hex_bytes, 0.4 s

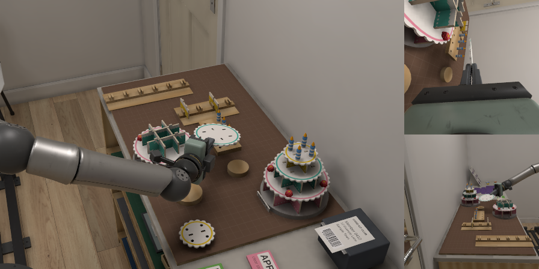R 27 869 1068, 37 20 91, 8 -98 18, 3. Base. Camera 1004, 1 62 79, 100 -1 0

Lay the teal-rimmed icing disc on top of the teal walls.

C138A66C76578877EBFFD800800800
